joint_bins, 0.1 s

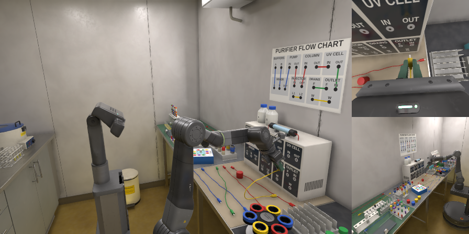R joints -17 20 77 -14 51 24, 638 72 185, 57 -2 -82, -2 -100 0, 11. Torso joints 306. Base. Camera -92 -683 683, 26 94 -23, 96 -28 -4

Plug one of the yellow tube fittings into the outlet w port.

128 135 133 129 120 130 0 128 128 128 128
